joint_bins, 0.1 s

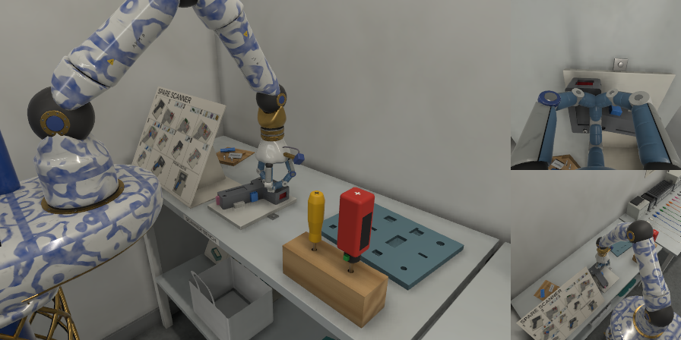R joints 26 43 16 107 -19 32 -151, 497 -106 853, 1 1 -100, -89 46 0, 0, tips 0 -8 131, 5 3 131, -7 4 131. Torso joints 574. Base. Camera -73 -743 1303, 57 71 -42, 77 -64 -5

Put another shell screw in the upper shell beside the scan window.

129 126 129 128 128 129 127 0 128 128 128 128 128 128 128 128 128 128 128 128 128
